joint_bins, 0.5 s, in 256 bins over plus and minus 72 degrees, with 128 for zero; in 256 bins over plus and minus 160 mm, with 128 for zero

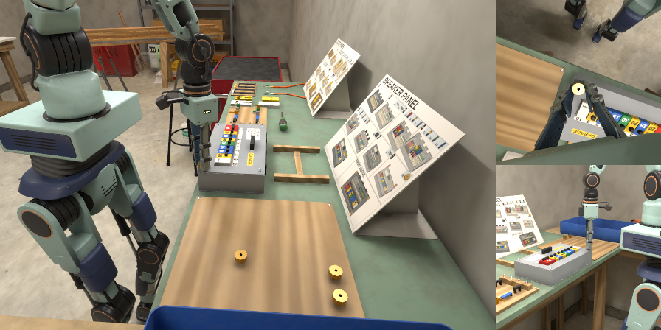R joints 31 26 43 141 -42 26 3, 327 43 88, -1 0 -100, -70 71 1, 24. Torso joints 452. Base. Camera 580 -583 486, -17 83 -53, 98 21 1

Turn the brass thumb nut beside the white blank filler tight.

104 121 101 128 156 120 216 25 128 128 128 128
